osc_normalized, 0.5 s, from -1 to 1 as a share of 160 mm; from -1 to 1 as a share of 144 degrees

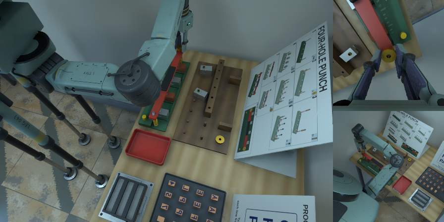R 626 282 112, 1 0 -100, -82 57 0, 28. Base. Camera 729 -376 687, -15 50 -85, 98 18 -7

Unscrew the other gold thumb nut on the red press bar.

[0.002, -0.002, 0.000, 0.000, 0.000, -0.035, 0.29, 0.000, 0.000, 0.000]
